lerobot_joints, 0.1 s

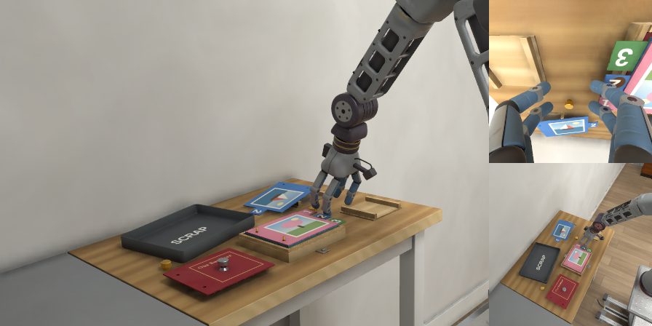R joints 7 17 123 -8 19 -91, 810 -73 48, 34 -9 -94, -1 100 -9, 59, tips 19 -38 146, 18 38 146, -18 37 146, -18 -37 146. Torso joints 374. Base. Camera -68 998 492, 72 -65 -24, -68 -73 -6
{"j1.pos": 6.8, "j2.pos": 16.9, "j3.pos": 123.5, "j4.pos": -7.8, "j5.pos": 19.3, "j6.pos": -91.4, "grip.pos": 47, "thumb_x.pos": 18.6, "thumb_y.pos": -37.5, "thumb_z.pos": 146.1, "index_x.pos": 18.4, "index_y.pos": 37.8, "index_z.pos": 146.4, "middle_x.pos": -18.4, "middle_y.pos": 37.3, "middle_z.pos": 146.3, "ring_x.pos": -18.4, "ring_y.pos": -37.4, "ring_z.pos": 146.3, "t1.pos": 373.6, "forward.pos": 0.0, "left.pos": 0.0, "turn_left.pos": 0.0}

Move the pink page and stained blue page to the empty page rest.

{"j1.pos": 6.7, "j2.pos": 17.8, "j3.pos": 123.8, "j4.pos": -9.0, "j5.pos": 18.3, "j6.pos": -89.7, "grip.pos": 47, "thumb_x.pos": 18.6, "thumb_y.pos": -36.9, "thumb_z.pos": 146.1, "index_x.pos": 18.4, "index_y.pos": 38.1, "index_z.pos": 146.4, "middle_x.pos": -18.4, "middle_y.pos": 36.8, "middle_z.pos": 146.3, "ring_x.pos": -18.4, "ring_y.pos": -36.9, "ring_z.pos": 146.3, "t1.pos": 373.7, "forward.pos": -0.2, "left.pos": 0.0, "turn_left.pos": 0.0}
